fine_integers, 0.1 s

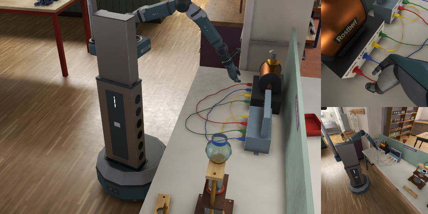R 325 -626 873, 71 -24 -66, -69 -36 -63, 17, tips 15 25 125, 15 69 125, 6 44 74. Base. Camera -1664 -1219 1970, 72 43 -54, 50 -87 -2
32459,-62589,87271,-20985,16025,-11419,1677,1530,2473,12467,1489,6943,12519,649,4356,7408,0,0,0

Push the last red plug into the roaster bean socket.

33271,-60690,89522,-22589,14251,-11378,1984,1529,2167,12466,1489,7155,12519,639,4324,7430,-12,0,-1
